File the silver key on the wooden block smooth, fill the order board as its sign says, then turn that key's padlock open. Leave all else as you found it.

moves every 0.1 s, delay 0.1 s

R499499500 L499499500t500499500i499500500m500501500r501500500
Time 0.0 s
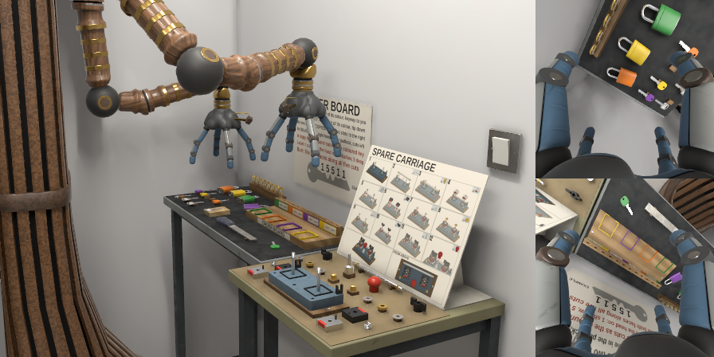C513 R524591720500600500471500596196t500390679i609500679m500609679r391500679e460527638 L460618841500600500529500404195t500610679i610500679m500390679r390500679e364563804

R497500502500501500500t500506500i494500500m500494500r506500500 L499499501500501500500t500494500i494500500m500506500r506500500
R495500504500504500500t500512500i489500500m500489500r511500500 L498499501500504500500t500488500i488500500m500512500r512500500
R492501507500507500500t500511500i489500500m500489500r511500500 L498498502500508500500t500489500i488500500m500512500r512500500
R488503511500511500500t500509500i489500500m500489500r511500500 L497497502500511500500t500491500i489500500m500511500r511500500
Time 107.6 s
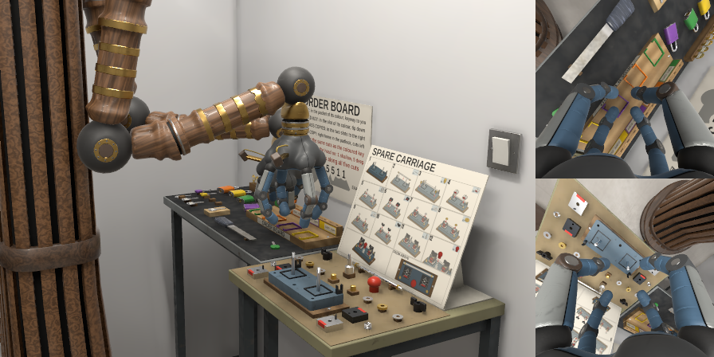C513 R515603609500600500462500592078t500451679i549500679m500548679r452500679e418560582 L508626713495589544452459577038t500529679i529500679m500471679r471500679e408561696

L499501494489486495500
L498501494488487495500
L498500493488486495500
L498501492489486496500
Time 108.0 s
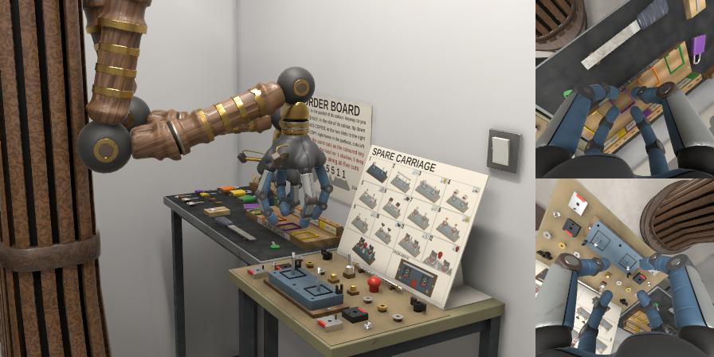C513 R515603609500600500462500592078t500451679i549500679m500548679r452500679e418560582 L507626710494596527433476570038t500529679i529500679m500471679r471500679e407561697

L497502493490486496500
L497501493491485495500
L498501492491484495500
L498501492491484496500
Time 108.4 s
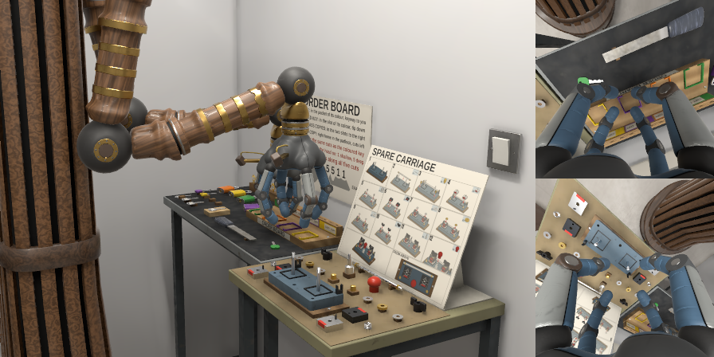C513 R515603609500600500462500592078t500451679i549500679m500548679r452500679e418560582 L507627705497599512417491556038t500529679i529500679m500471679r471500679e405561697

L498501493492484497500
L498501492494484497500
L498502492496483498500
L498502491498483499500
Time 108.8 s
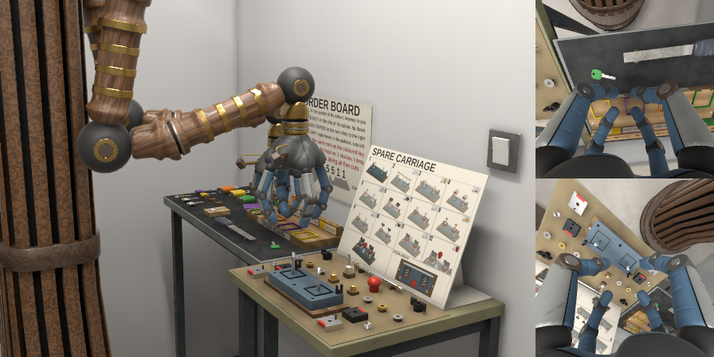C513 R515603609500600500462500592078t500451679i549500679m500548679r452500679e418560582 L507628702500600501406499534038t500529679i529500679m500471679r471500679e403562697

L498502491499482500500
L498501491500482500500
L498501492500482500500
L498501491500482500500
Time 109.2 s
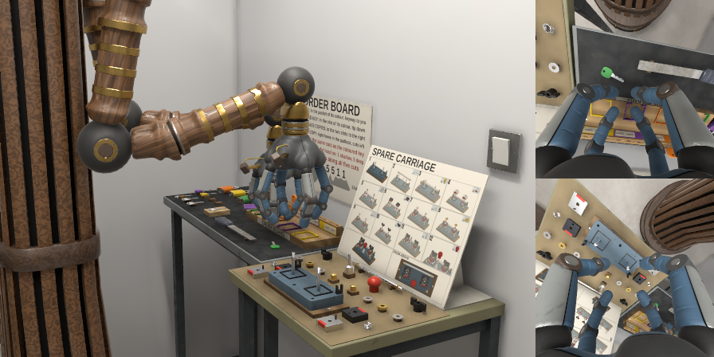C513 R515603609500600500462500592078t500451679i549500679m500548679r452500679e418560582 L506629698500600500400500507038t500529679i529500679m500471679r471500679e402562696

L498501491500482500500
L498501492500482499500
L498501492499482499500
L499501492499483500500
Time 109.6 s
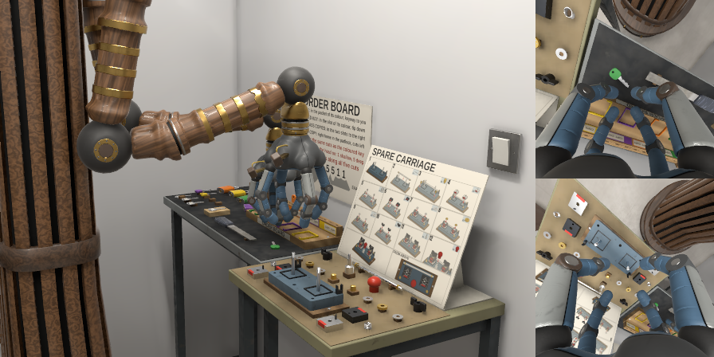C513 R515603609500600500462500592078t500451679i549500679m500548679r452500679e418560582 L506630694500600500402500478038t500529679i529500679m500471679r471500679e401562696

L499501495500490500500
hold
hold
hold
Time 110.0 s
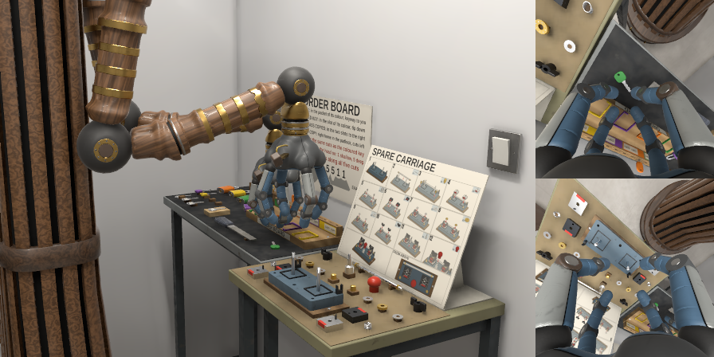C513 R515603609500600500462500592078t500451679i549500679m500548679r452500679e418560582 L506630692500600500406500466038t500529679i529500679m500471679r471500679e402562696

L498500496500492500500
L498501492500484500500
L498501491500482500500
L498501492500482500500
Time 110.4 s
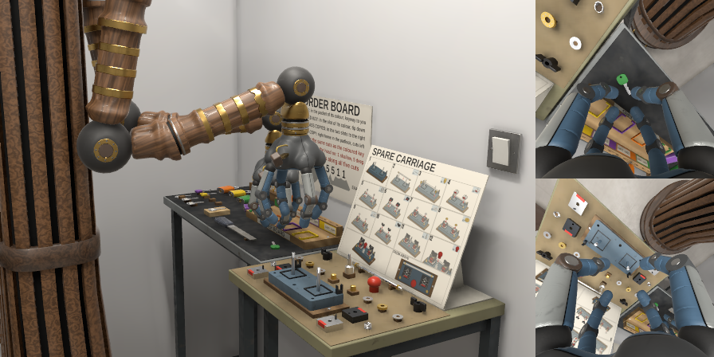C513 R515603609500600500462500592078t500451679i549500679m500548679r452500679e418560582 L506631689500600500414500449038t500529679i529500679m500471679r471500679e402562695

L498501492500482500500
L498501491500482500500
L498501492500483499500
L498501493500486499500
